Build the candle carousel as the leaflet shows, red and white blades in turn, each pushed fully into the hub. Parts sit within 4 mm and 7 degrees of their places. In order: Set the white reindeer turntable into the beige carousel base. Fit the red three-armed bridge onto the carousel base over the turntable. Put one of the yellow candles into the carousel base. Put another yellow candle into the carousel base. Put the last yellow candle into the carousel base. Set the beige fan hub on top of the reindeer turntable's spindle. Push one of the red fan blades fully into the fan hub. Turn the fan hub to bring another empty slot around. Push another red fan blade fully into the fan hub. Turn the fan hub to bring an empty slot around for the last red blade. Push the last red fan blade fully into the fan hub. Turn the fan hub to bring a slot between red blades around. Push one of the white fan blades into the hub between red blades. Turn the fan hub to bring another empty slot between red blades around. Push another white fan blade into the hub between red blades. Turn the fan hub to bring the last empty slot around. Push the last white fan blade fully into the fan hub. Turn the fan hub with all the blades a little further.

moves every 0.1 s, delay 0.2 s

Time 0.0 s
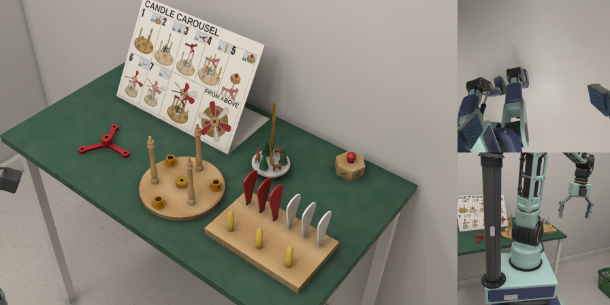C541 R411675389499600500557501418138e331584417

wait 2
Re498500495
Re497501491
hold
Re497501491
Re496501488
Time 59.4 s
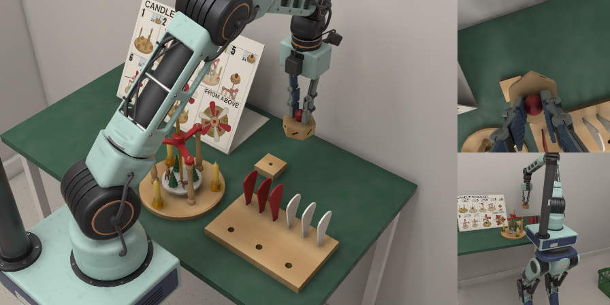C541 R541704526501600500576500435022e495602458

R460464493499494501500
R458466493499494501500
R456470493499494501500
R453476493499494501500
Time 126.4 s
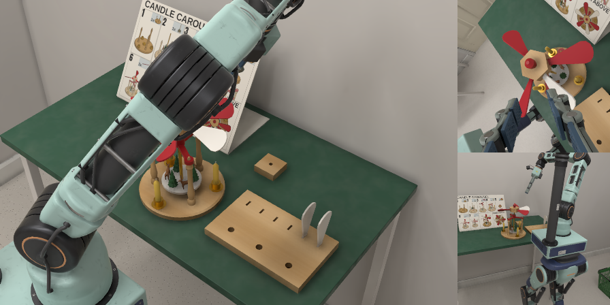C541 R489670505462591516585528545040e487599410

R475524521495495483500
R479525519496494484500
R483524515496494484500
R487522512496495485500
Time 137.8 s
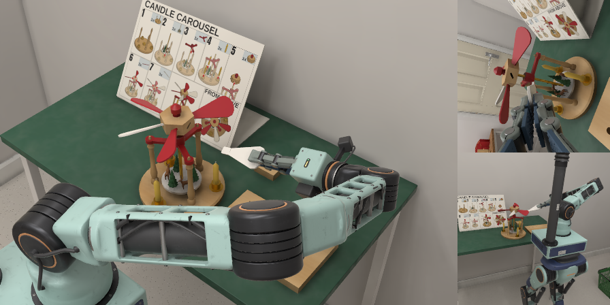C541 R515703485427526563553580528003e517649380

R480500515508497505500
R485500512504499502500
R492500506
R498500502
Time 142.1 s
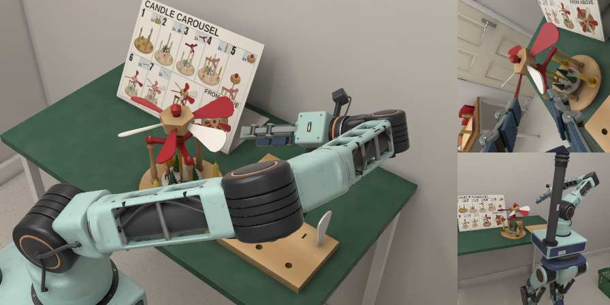C541 R517686484426549546566565538040e512631389

R484469509495495484500e475461513
R480470512495494484500
R476473514495494484500
R474478516495495484500
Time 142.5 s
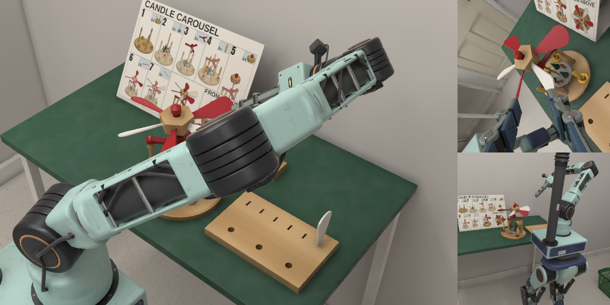C541 R511672487438570535578549540040e501613394

R472483519495495484500
R470489521495495484500
R469499523495495484500
R469508524495495485500
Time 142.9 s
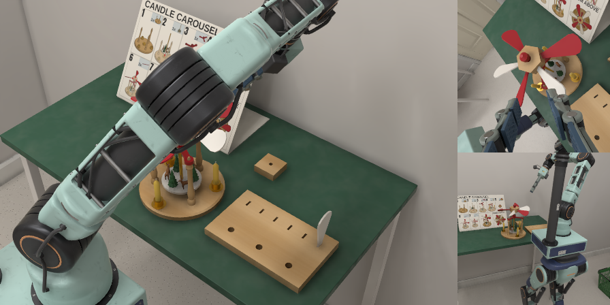C541 R498665497458588523585530543040e486599403

R469517525495494484500
R470524525495494484500
R471528524495495484500e483493526
R475530522496495484500e487496526
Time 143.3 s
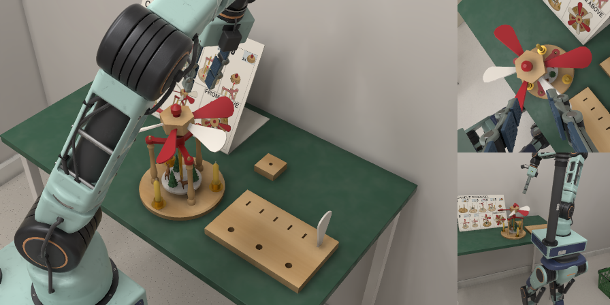C541 R484674507478597512586513549040e475593414

R480529519497496485500e489498525
R483528516497496486500
R488525511498497490500
R494522506499499495500
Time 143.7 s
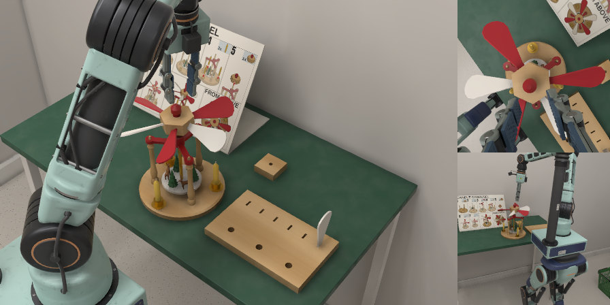C541 R476685515498600505584499554040e471592426

R499521502
R500520500
R500512500
hold
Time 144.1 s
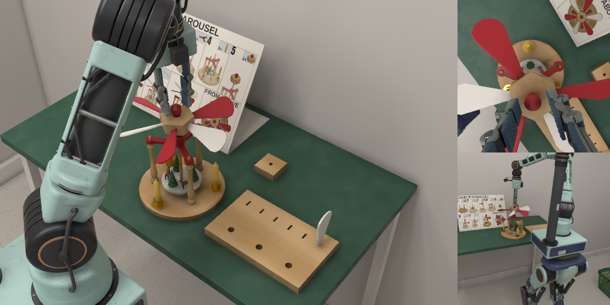C541 R475694516502600504584496555040e473594431

hold
hold
hold
R500500500500499500478
hold
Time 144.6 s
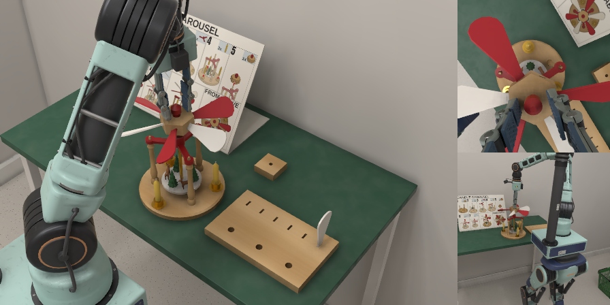C541 R475695516502600504584496555040e473594431

hold
hold
hold
hold
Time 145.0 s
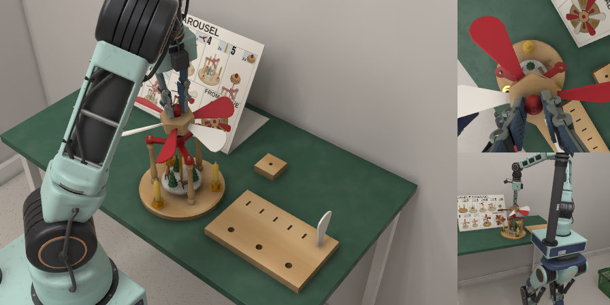C541 R475695516502600504583496556023e473594431

R500500501499505501500
R500499501496512502500
R500498502496523502500
R500499501498536501500
R500499500500544500500e488495502
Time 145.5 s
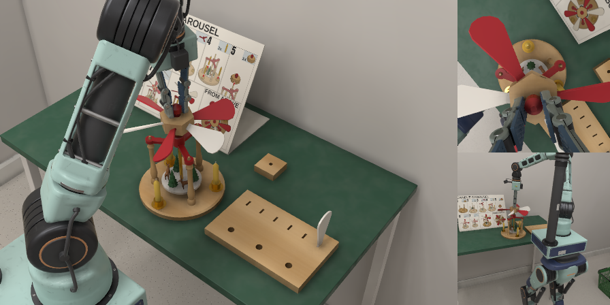C541 R475695516500600501590500544023e473595434

R500499500501547500500
R500500500501547501500
R500499500500547501500
R500499500500547500500
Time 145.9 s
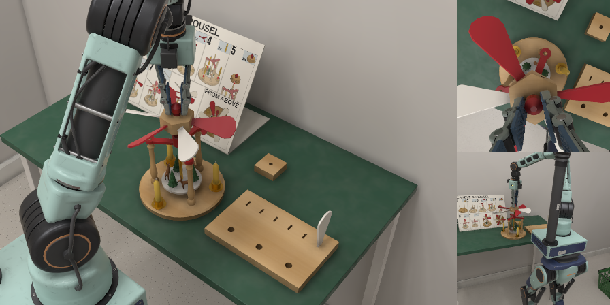C541 R475695517500600500598500478023e467592435

R500499500500546500500
R500500500500546500500
R500500500500548501500e494499501
R500500500501541500500
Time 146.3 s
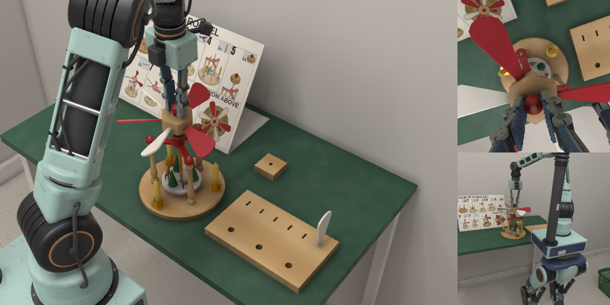C541 R475695517500600500559500420023e462591437

R500501500501529500500
R500501500500516500500
hold
R500500500500501500500
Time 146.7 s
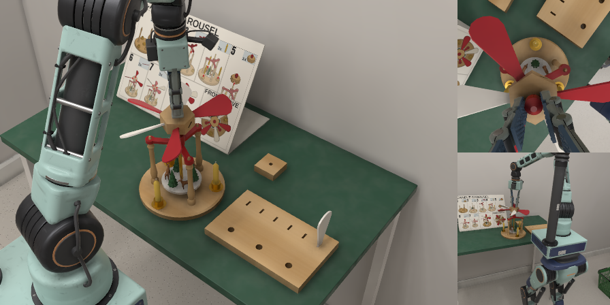C541 R475695517500600500510500400023e460591437

hold
hold
R500500500500500500511
hold
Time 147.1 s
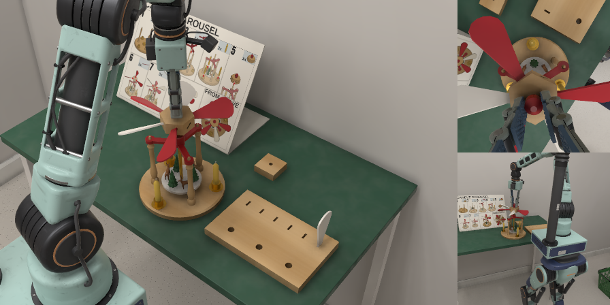C541 R475695517500600500507500400023e460591437

hold
hold
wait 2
R500490500
R500481499
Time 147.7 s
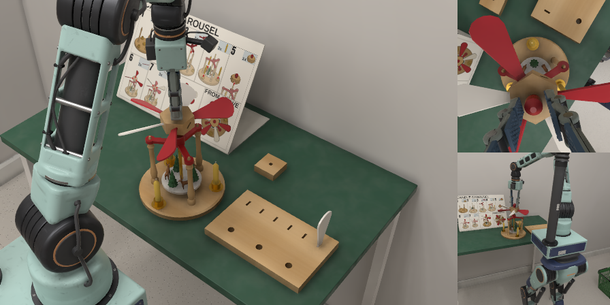C541 R475695517500600500507500400034e460591437

R503480498
R509485495500498500500
R521489488500495500500
R531492480500493500500
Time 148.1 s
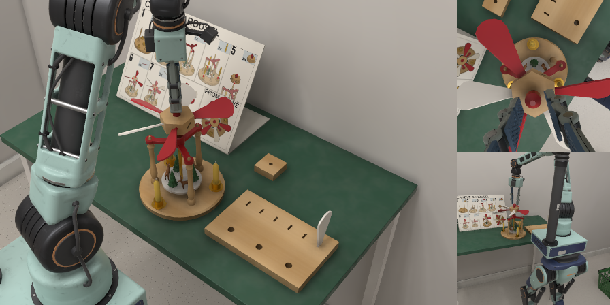C541 R476688516500600500508500400034e458589434

R539494475499492500500
R544495473499491500500
R546497473500491500500
R546499473500491500500e511501490
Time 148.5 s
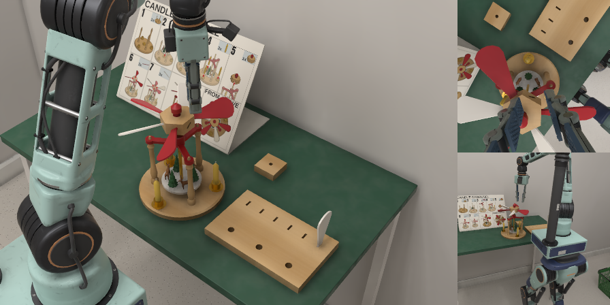C541 R490685507500600500519500402034e458588429

R546501473499491499500e514502491
R546504473499490499500
R545508473499487499500
R544513475500485499500
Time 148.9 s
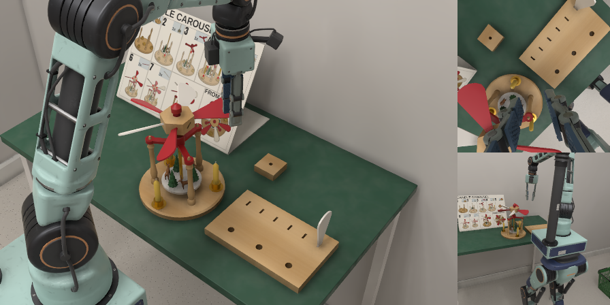C541 R510685495500600500532500405034e464589425

R542520477500484499500
R541526477499483500500
R539528477499484500500
R538528475500486499500
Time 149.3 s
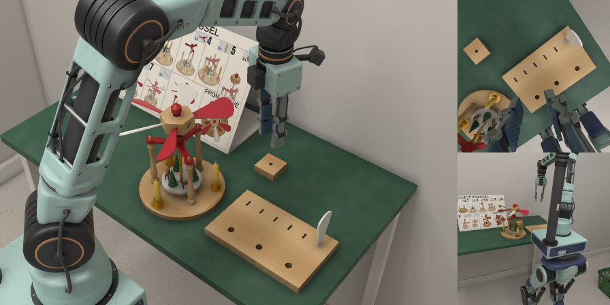C541 R531693482499600500556500417034e474593423

R537529475500487499500e527514490
R534531478500488499500e529517490
R529537482500490499500
R520538486500492499500
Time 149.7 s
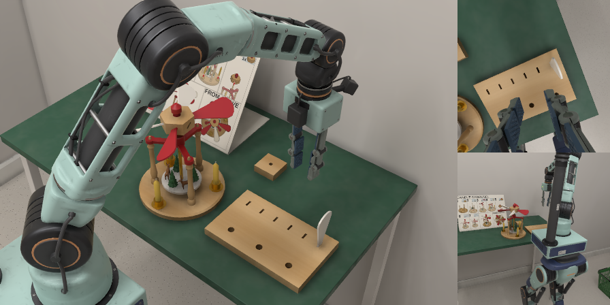C541 R545705473499600500571501429034e487600419

R511533492500495499500
R504524497
R500513500
hold
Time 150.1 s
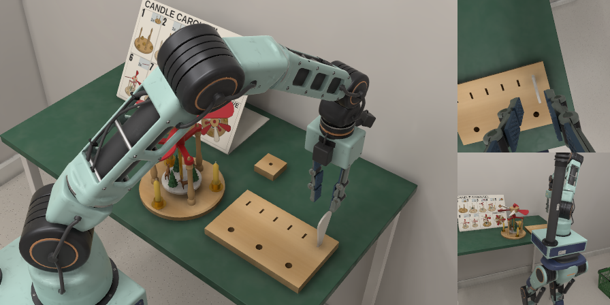C541 R553721468499600500578501437034e495606419

hold
hold
R500510500500500500486
R500521500
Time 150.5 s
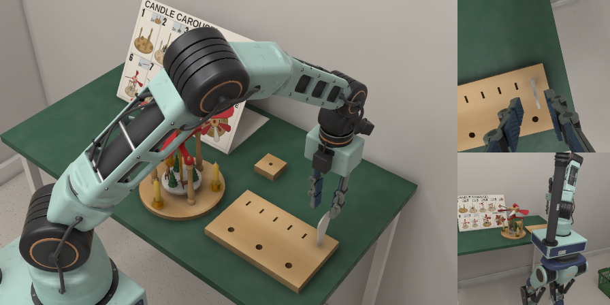C541 R553722468500600500577500437034e495606419

R500525501
R500522500
R500513500
hold
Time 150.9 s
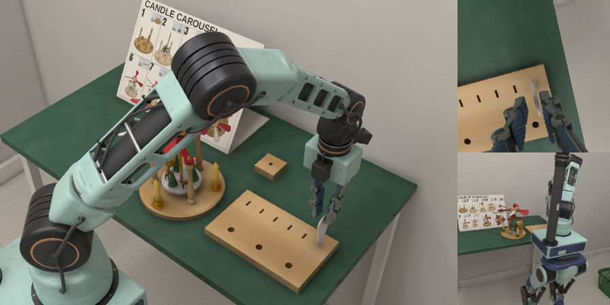C541 R553730468500600500577500437020e499610421

R500500500
hold
R500500500500500500480
hold
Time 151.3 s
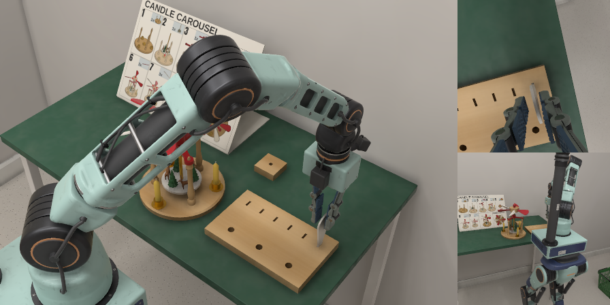C541 R553733468500600500577500437020e500610421

hold
hold
hold
hold
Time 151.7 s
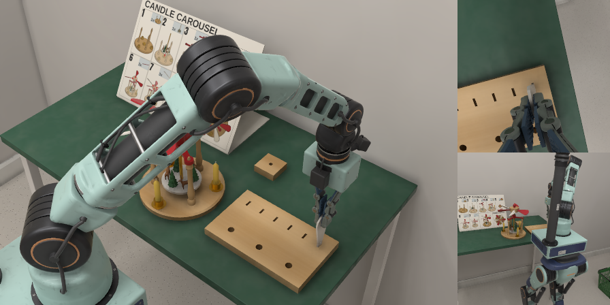C541 R553733468500600500577500437003e500610421

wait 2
R500491500
R500481500
R498471500502499501500
R496466501504498503500
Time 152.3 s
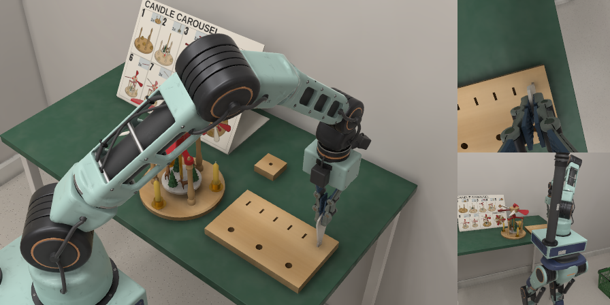C541 R553727468500600500578500437003e498609420

R494462502507497506500e491491479
R491461504511495508500
R489463504514494510500
R487466505515494511500
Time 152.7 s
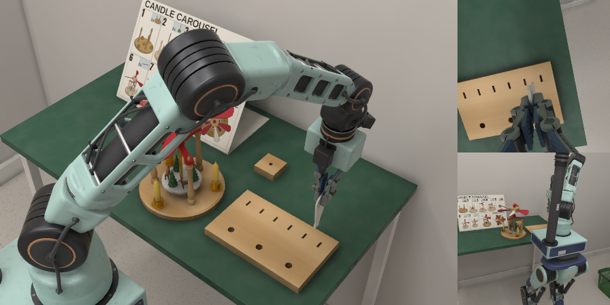C541 R550710469491599513580515442003e493604413

R488471504514494511500
R490475504514493510500
R492480503515493511500
R494486501515494511500
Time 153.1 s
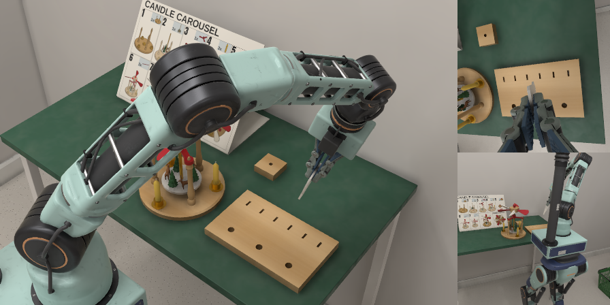C541 R545699471477593530581535454003e493604403

R497492501515494511500
R498497501514494510500
R497502501514493510500
R495505501515494510500
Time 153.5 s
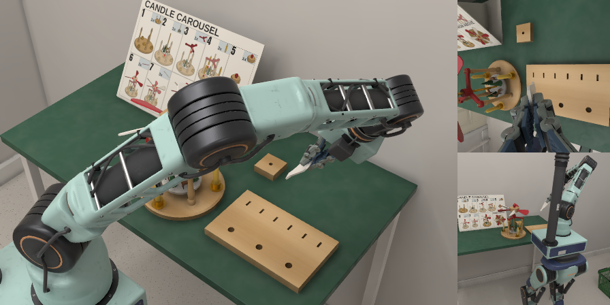C541 R543694472460579546578556472003e500612395

R492506504515494510500e521533483
R488508507514494510500
R481508511514494510500
R474508515514494510500
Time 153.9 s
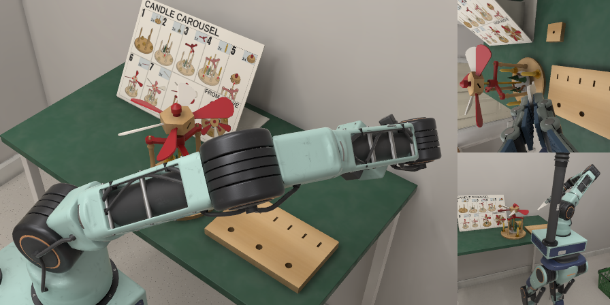C541 R540697473444560557570571493003e509626388

R467507518514494510500
R463506520514494510500
R460505522515494510500
R459504522515494510500
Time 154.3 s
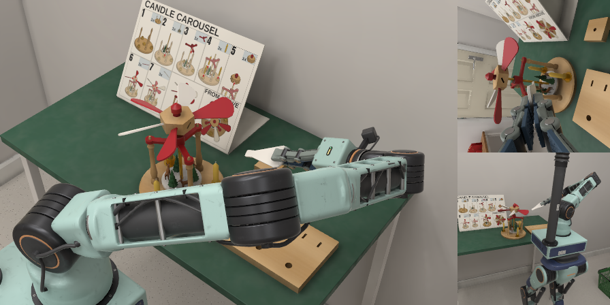C541 R526700481431538562558580516003e514637385

R463503520513494509500
R466502519511495508500
R474502515507497505500
R482501511504499502500
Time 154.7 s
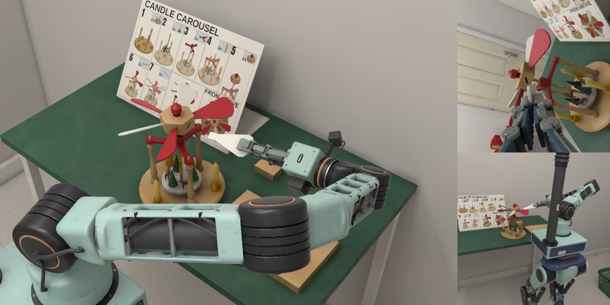C541 R508701491422513561543582538003e519649385

R490501506501499501500
hold
hold
hold
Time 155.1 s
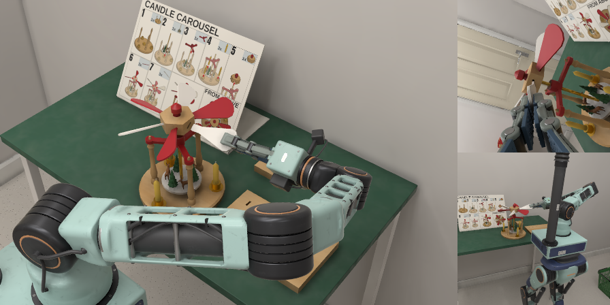C541 R504702494421511560542582540003e520651386

R499501501500500501500
R497501503501500503500
R495501504
R494501504
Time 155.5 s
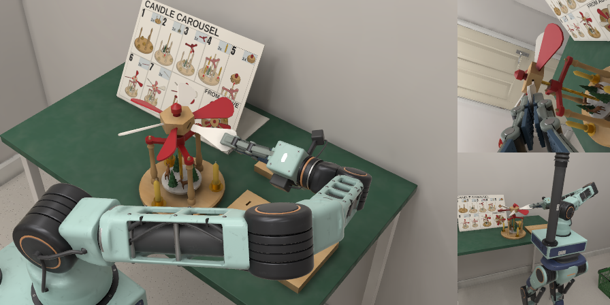C541 R503702494421508560540582541003e520653386

R494501505
R494501506
R493503506500501501500
R492504505501501502500
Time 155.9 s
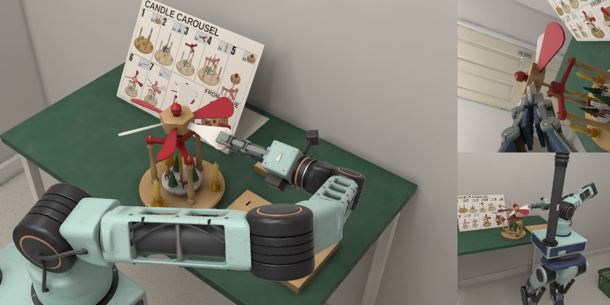C541 R501702496421508560540582541003e521653387

R493503504
R496501503
R498500502
hold
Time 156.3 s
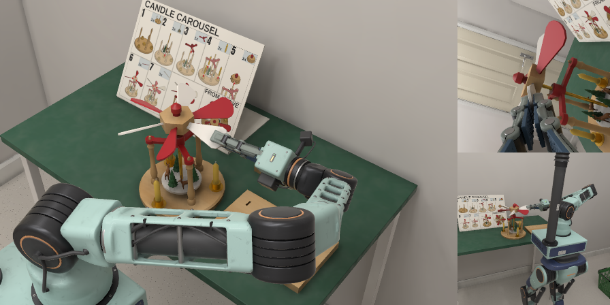C541 R498704498421506561538583541003e521655387

hold
R499500500500500500530
hold
hold
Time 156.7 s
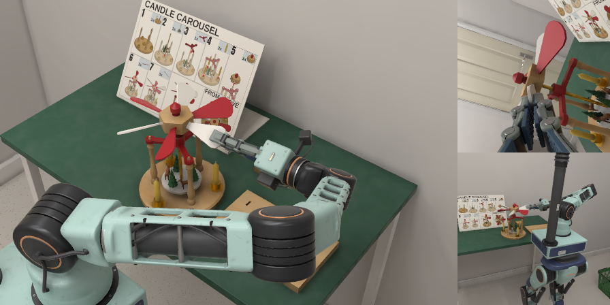C541 R498704498421506561538583541008e521655387

hold
hold
hold
hold
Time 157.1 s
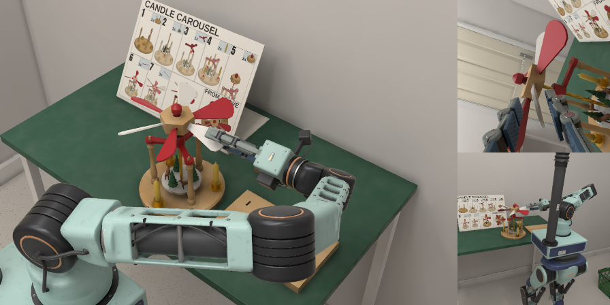C541 R498704498421506561538583541036e521655387

hold
R508500494500500500504
R517499488e499503494
R524497482499500500500e499502494
R528495478498499498500
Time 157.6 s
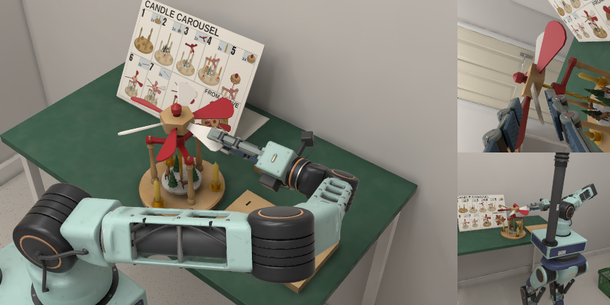C541 R503703495421507561538583541040e521655386

R528491478496499494500
R525486479494499491500
R522481481492499488500
R519478483491499485500
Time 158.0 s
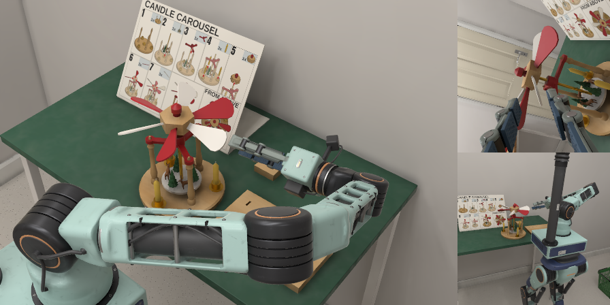C541 R515699485422519559547581535040e519648384

R513475487490499485500
R508472491490498485500
R502471496490498485500
R497471502490499485500
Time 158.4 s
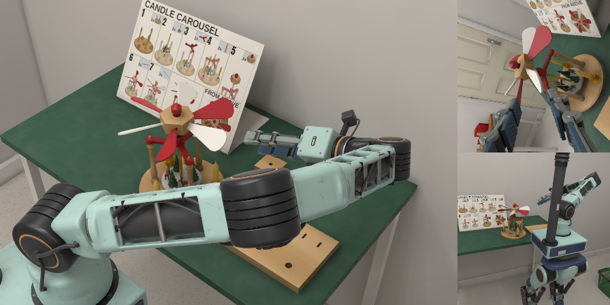C541 R520687480428545553564573525040e510629386

R491470507490499485500
R486471512490498486500
R480473517490498485500
R475477521490499485500
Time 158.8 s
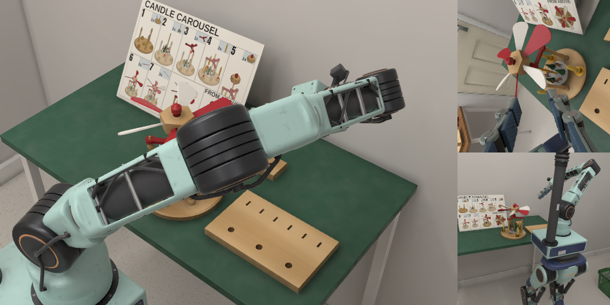C541 R517676482439565544577561516040e498610393

R471483524490499485500e465470523
R469489527490498485500
R467497529491499486500
R464504529491499486500
